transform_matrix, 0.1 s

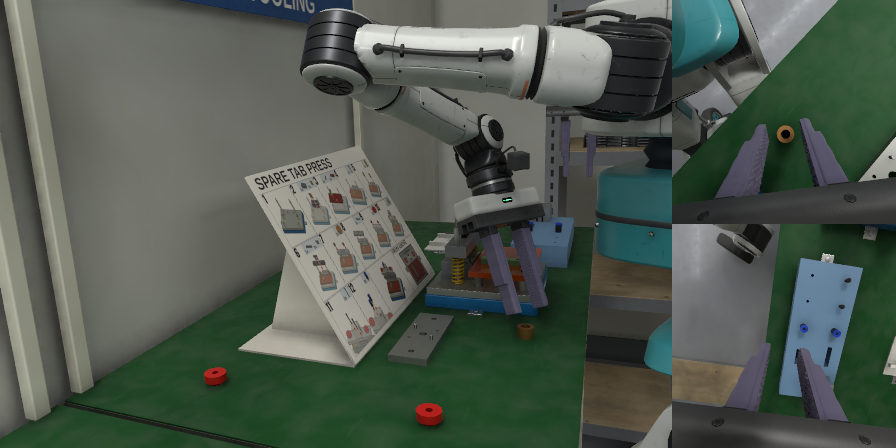R 360 -301 177, 0 0 -100, 91 42 0, 34. L 198 169 53, -39 11 -91, 27 96 0, 40. Base. Camera -244 907 370, 74 -64 -22, -66 -75 -6
right matrix: -0.417 0.909 -0.001 0.360 0.909 0.417 0.001 -0.301 0.001 0.000 -1.000 0.177; gripper: 0.034
left matrix: -0.881 0.267 -0.392 0.198 0.243 0.964 0.109 0.169 0.407 0.001 -0.914 0.053; gripper: 0.040
base: 0.000 0.000 0.000

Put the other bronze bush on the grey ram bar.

right matrix: -0.416 0.909 -0.001 0.360 0.909 0.416 -0.001 -0.301 0.000 -0.001 -1.000 0.177
left matrix: -0.880 0.267 -0.392 0.198 0.244 0.964 0.109 0.169 0.407 0.001 -0.914 0.050
